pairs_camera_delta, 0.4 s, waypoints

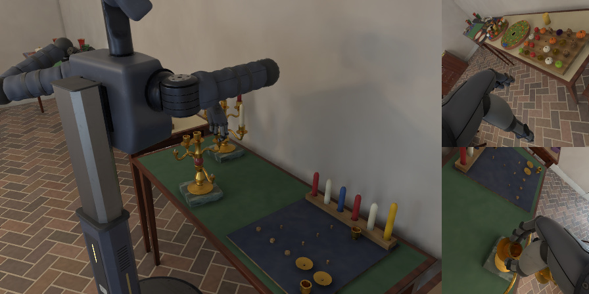R -7 -51 1475, -9 76 64, 41 61 -67, 33, tips 15 23 125, 24 70 125, 7 71 126, -10 41 66, -22 39 60. L -630 -277 1616, 3 89 45, 19 44 -88, 96, tips 15 12 123, 21 -106 124, 4 -106 125, -13 -107 122, -28 -104 102. Camera 889, -3 -89 -45

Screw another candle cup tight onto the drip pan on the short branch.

R: position x=+0 y=+0 z=+0 rotation rx=+0.5 ry=+2.2 rz=+0.8 grip=-20 thumb thumb_x=+0 thumb_y=+6 thumb_z=+0 index index_x=+0 index_y=-4 index_z=+0 middle middle_x=+0 middle_y=-6 middle_z=+0 ring ring_x=+0 ring_y=+0 ring_z=-1 little little_x=+0 little_y=+0 little_z=+0 | L: position x=+0 y=+0 z=+0
